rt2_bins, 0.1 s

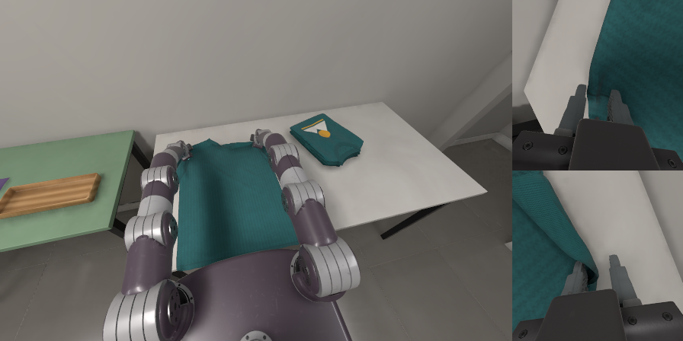R 781 -200 832, 69 -1 -73, 67 -38 64, 32. L 786 188 832, 69 0 -72, -67 -37 -64, 32. Base. Camera 18 -18 1562, 60 -14 -79, -23 -97 0

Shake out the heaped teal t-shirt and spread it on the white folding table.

0 130 128 131 128 128 128 156 130 128 131 128 128 128 158 128 128 128
